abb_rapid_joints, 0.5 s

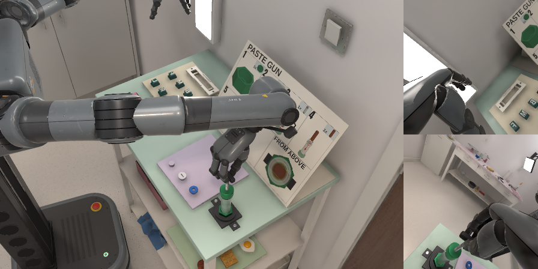R joints 107 61 -128 53 -60 115 -19, 539 -398 200, -6 -3 -100, -96 -28 6, 7, tips 17 37 123, 25 60 124, 6 60 124, -14 43 56. L joints 46 62 -21 123 57 -97 51, 570 220 268, 0 0 -100, -100 0 0, 96, tips 17 13 122, 29 -106 123, 6 -107 125, -18 -107 121. Torso joints 610. Base. Camera 287 -934 1038, 21 61 -76, 95 -32 0
T_ROB_R: MoveAbsJ [106.7,60.6,-128.4,52.9,-59.7,115.4,-19.2], vmax, fine, tool0;
T_ROB_R: g_MoveTo 6.6;
T_ROB_R: Set_thumb [16.8,37.1,123.2];
T_ROB_R: Set_index [24.7,60.5,124.4];
T_ROB_R: Set_middle [5.6,59.9,124.4];
T_ROB_R: Set_ring [-13.5,42.5,56.1];
T_ROB_L: MoveAbsJ [45.6,61.7,-21.2,122.8,57.0,-97.1,51.0], vmax, fine, tool0;
T_ROB_L: g_MoveTo 96.0;
T_ROB_L: Set_thumb [16.9,12.7,122.0];
T_ROB_L: Set_index [29.1,-106.0,123.5];
T_ROB_L: Set_middle [5.6,-106.9,124.6];
T_ROB_L: Set_ring [-18.0,-107.0,121.0];
Set_torso [610.0];
Set_base [0.0,0.0,0.0];

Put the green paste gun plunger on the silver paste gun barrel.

T_ROB_R: MoveAbsJ [107.8,56.3,-146.3,44.5,-33.5,115.4,-4.7], vmax, fine, tool0;
T_ROB_R: g_MoveTo 9.0;
T_ROB_R: Set_thumb [16.7,36.0,123.2];
T_ROB_R: Set_index [24.7,61.4,124.3];
T_ROB_R: Set_middle [5.6,61.9,124.7];
T_ROB_R: Set_ring [-13.4,42.6,56.0];
T_ROB_L: MoveAbsJ [45.6,61.7,-21.2,122.7,57.0,-97.1,51.0], vmax, fine, tool0;
